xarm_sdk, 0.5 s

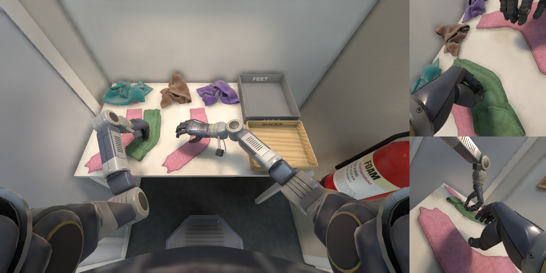R 494 89 865, 12 56 -82, 17 80 57, 50, tips 15 14 125, 21 79 126, 4 79 125, -13 80 122, -27 82 110. L 521 290 825, -12 5 -99, -89 44 13, 7, tips 15 -34 124, 21 -53 125, 4 -58 125, -13 -56 122, -28 -57 110. Base. Head 0 58. Camera 103 0 1509, 53 0 -85, 0 -100 0
right.set_servo_cartesian([494.2, 89.3, 864.9, 145.2, -0.2, 168.1])
right.set_gripper_position(447)
right.move_thumb(14.6, 13.9, 124.7)
right.move_index(21.4, 79.4, 125.8)
right.move_middle(4.3, 79.4, 125.2)
right.move_ring(-12.6, 79.7, 121.8)
right.move_little(-27.3, 81.6, 109.7)
left.set_servo_cartesian([520.6, 290.5, 825.0, 172.7, -0.1, -116.3])
left.set_gripper_position(59)
left.move_thumb(15.1, -34.2, 124.2)
left.move_index(21.0, -53.4, 125.3)
left.move_middle(3.8, -58.4, 125.1)
left.move_ring(-12.7, -55.9, 121.6)
left.move_little(-27.9, -56.8, 109.6)
base.move(0.0, 0.0, 0.0)
head.move(-0.1, 58.0)

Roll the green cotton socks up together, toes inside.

right.set_servo_cartesian([494.1, 89.1, 865.0, 145.1, -0.2, 168.1])
right.set_gripper_position(444)
right.move_thumb(14.6, 14.0, 124.7)
right.move_middle(4.4, 79.5, 125.1)
right.move_little(-27.3, 81.8, 109.7)
left.set_gripper_position(0)
left.move_thumb(15.1, -42.4, 124.7)
left.move_index(21.0, -47.2, 124.5)
left.move_middle(3.7, -48.6, 125.2)
left.move_ring(-12.8, -47.8, 121.6)
left.move_little(-27.5, -48.9, 109.6)
base.move(0.2, 0.0, 0.0)
